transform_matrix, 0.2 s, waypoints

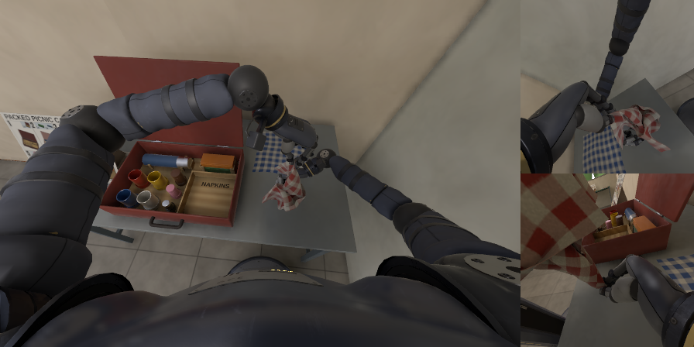R 396 -102 102, -70 36 -61, 46 89 0, 0, tips 15 39 125, 25 48 125, 7 51 126, -10 43 56, -22 42 51. L 381 -113 357, -1 -7 -100, 12 99 -7, 0, tips 14 -37 124, 24 -48 125, 6 -49 125, -10 -43 56, -22 -42 51. Base. Head -3 58. Camera 119 -4 727, 53 -3 -85, -5 -100 0
right matrix: -0.546 0.456 -0.703 0.396 0.280 0.890 0.360 -0.102 0.790 0.000 -0.613 0.102; gripper: 0.000; thumb: 0.015 0.039 0.125; index: 0.025 0.048 0.125; middle: 0.007 0.051 0.126; ring: -0.010 0.043 0.056; little: -0.022 0.042 0.051
left matrix: -0.993 0.115 -0.010 0.381 0.116 0.991 -0.067 -0.113 0.002 -0.068 -0.998 0.357; gripper: 0.000; thumb: 0.014 -0.037 0.124; index: 0.024 -0.048 0.125; middle: 0.006 -0.049 0.125; ring: -0.010 -0.043 0.056; little: -0.022 -0.042 0.051
base: 0.000 0.000 0.000
head: -0.053 1.013

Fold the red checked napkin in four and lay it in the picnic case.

right matrix: -0.544 0.457 -0.704 0.396 0.281 0.889 0.360 -0.101 0.791 -0.002 -0.612 0.091; thumb: 0.017 0.060 0.118; index: 0.021 0.039 0.121; middle: 0.005 0.042 0.121; ring: -0.011 0.042 0.056; little: -0.021 0.041 0.052
left matrix: -0.993 0.116 -0.008 0.381 0.116 0.991 -0.061 -0.113 0.000 -0.061 -0.998 0.357; thumb: 0.020 -0.072 0.107; index: 0.018 -0.032 0.116; middle: 0.004 -0.032 0.115; ring: -0.010 -0.041 0.056; little: -0.021 -0.041 0.051
base: 0.000 0.000 -0.001
head: -0.053 1.011
